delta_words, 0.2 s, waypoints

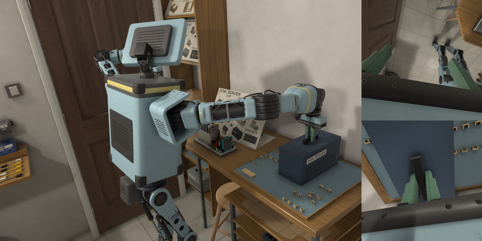R 529 617 1097, 0 100 0, -52 0 86, 16. L -208 442 1721, 0 100 0, 60 0 -80, 110. Base. Camera 791, -4 39 92, 99 12 0

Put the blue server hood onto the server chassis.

R up 14 away 1 tipaway 0 close 15 L right 0 tipaway 0 B500500500
